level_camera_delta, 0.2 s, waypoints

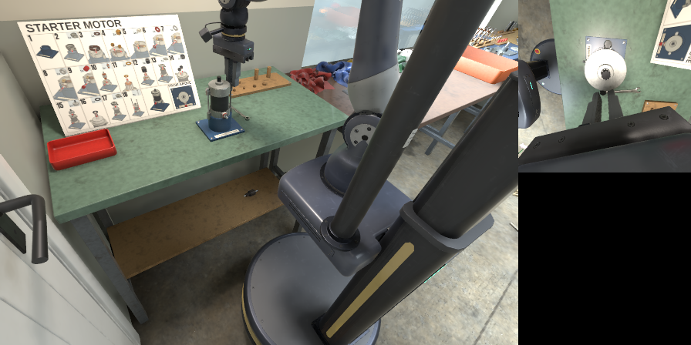R -49 348 761, 0 100 0, -81 0 58, 14. Base. Camera 1353, 6 69 72, 100 -9 0

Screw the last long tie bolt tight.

R501500499500522500492
